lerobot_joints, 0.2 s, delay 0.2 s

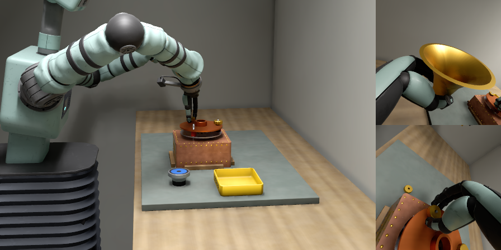R joints 127 64 -114 109 -58 36 145, 493 -78 979, -1 -1 -100, 31 95 -1, 23, tips 13 24 104, 20 58 105, 6 61 105. L joints 17 74 13 106 139 -57 51, 498 304 1079, 0 -95 -31, -100 0 0, 28, tips 13 -18 104, 20 -59 105, 5 -60 105. Torso joints 188. Base. Camera 349 -1661 1363, 8 97 -25, 100 -9 -1
{"right_j1.pos": 126.9, "right_j2.pos": 63.7, "right_j3.pos": -114.0, "right_j4.pos": 108.6, "right_j5.pos": -58.2, "right_j6.pos": 36.5, "right_j7.pos": 144.8, "right_grip.pos": 28, "right_thumb_x.pos": 12.9, "right_thumb_y.pos": 24.1, "right_thumb_z.pos": 103.8, "right_index_x.pos": 20.2, "right_index_y.pos": 57.6, "right_index_z.pos": 105.5, "right_middle_x.pos": 5.6, "right_middle_y.pos": 61.1, "right_middle_z.pos": 105.2, "left_j1.pos": 17.2, "left_j2.pos": 73.9, "left_j3.pos": 13.5, "left_j4.pos": 106.0, "left_j5.pos": 139.4, "left_j6.pos": -57.3, "left_j7.pos": 50.9, "left_grip.pos": 35, "left_thumb_x.pos": 12.8, "left_thumb_y.pos": -18.4, "left_thumb_z.pos": 104.2, "left_index_x.pos": 19.7, "left_index_y.pos": -58.7, "left_index_z.pos": 105.3, "left_middle_x.pos": 5.1, "left_middle_y.pos": -59.6, "left_middle_z.pos": 105.0, "t1.pos": 187.6, "forward.pos": 0.0, "left.pos": 0.0, "turn_left.pos": 0.0}

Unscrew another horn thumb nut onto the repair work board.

{"right_j1.pos": 113.8, "right_j2.pos": 53.5, "right_j3.pos": -98.4, "right_j4.pos": 85.3, "right_j5.pos": -55.0, "right_j6.pos": 82.8, "right_j7.pos": 71.2, "right_grip.pos": 5, "right_thumb_x.pos": 14.3, "right_thumb_y.pos": 41.1, "right_thumb_z.pos": 98.4, "right_index_x.pos": 18.3, "right_index_y.pos": 44.0, "right_index_z.pos": 102.4, "right_middle_x.pos": 5.0, "right_middle_y.pos": 51.4, "right_middle_z.pos": 102.6, "left_j1.pos": 17.0, "left_j2.pos": 73.9, "left_j3.pos": 13.7, "left_j4.pos": 106.1, "left_j5.pos": 139.5, "left_j6.pos": -57.4, "left_j7.pos": 50.9, "left_grip.pos": 17, "left_thumb_x.pos": 14.6, "left_thumb_y.pos": -31.5, "left_thumb_z.pos": 101.1, "left_index_x.pos": 19.1, "left_index_y.pos": -51.6, "left_index_z.pos": 104.0, "left_middle_x.pos": 4.7, "left_middle_y.pos": -54.0, "left_middle_z.pos": 103.3, "t1.pos": 187.6, "forward.pos": 0.0, "left.pos": 0.1, "turn_left.pos": 0.0}
